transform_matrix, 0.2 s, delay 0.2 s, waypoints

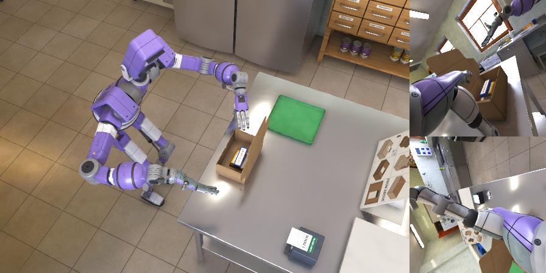R 606 -326 320, 66 64 39, 63 -19 -75, 96, tips 122 1 31, 26 140 102, 4 148 107, -17 140 102. L 569 120 112, 21 -36 -91, -45 79 -42, 96, tips 32 32 113, 26 -138 102, 4 -133 115, -16 -136 105. Base. Camera 976 -1034 1753, -27 50 -82, 90 43 -3
right matrix: 0.402 0.632 0.662 0.606 -0.746 -0.193 0.637 -0.326 0.531 -0.750 0.394 0.320; gripper: 0.096; thumb: 0.122 0.001 0.031; index: 0.026 0.140 0.102; middle: 0.004 0.148 0.107; ring: -0.017 0.140 0.102
left matrix: -0.870 -0.448 0.207 0.569 -0.493 0.792 -0.360 0.120 -0.002 -0.416 -0.910 0.112; gripper: 0.096; thumb: 0.032 0.032 0.113; index: 0.026 -0.138 0.102; middle: 0.004 -0.133 0.115; ring: -0.016 -0.136 0.105
base: 0.000 0.000 0.000

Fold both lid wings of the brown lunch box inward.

right matrix: 0.469 0.614 0.635 0.609 -0.858 0.146 0.492 -0.300 0.209 -0.776 0.595 0.348; thumb: 0.122 0.001 0.032; index: 0.026 0.140 0.101; middle: 0.004 0.147 0.108
left matrix: -0.871 -0.447 0.204 0.569 -0.491 0.795 -0.358 0.120 -0.002 -0.412 -0.911 0.112; thumb: 0.037 0.032 0.111; index: 0.025 -0.138 0.103; middle: 0.004 -0.136 0.113; ring: -0.017 -0.139 0.103
